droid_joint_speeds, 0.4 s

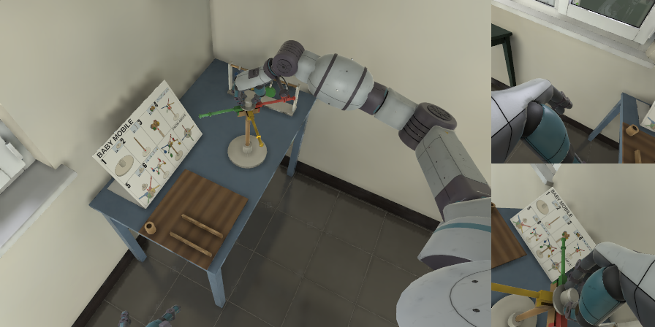R joints 69 55 -46 82 71 -60 -22, 828 -436 325, 13 -15 -98, 81 58 2, 17, tips 21 38 152, 35 78 155, 8 74 153. L joints 3 29 -1 135 13 -73 90, 547 263 222, 43 -54 -72, -63 -75 19, 119, tips 21 14 152, 30 -130 154, 6 -130 154. Torso joints 528. Base. Camera 248 224 1251, 36 -41 -84, -73 -68 2

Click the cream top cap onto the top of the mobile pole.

[-0.01, 0.00, 0.00, 0.00, 0.00, 0.00, 0.00, 0.83, -0.008, -0.053, 0.015, 0.006, 0.038, 0.010, 0.001, 0.020, 0.007, 0.00, 0.00, 0.00, 0.00, 0.00, 0.00, 0.00, 0.00, 0.000, 0.000, 0.000, 0.000, 0.000, 0.000, 0.000, 0.000, 0.000, 0.000, 0.000, 0.000, 0.000]
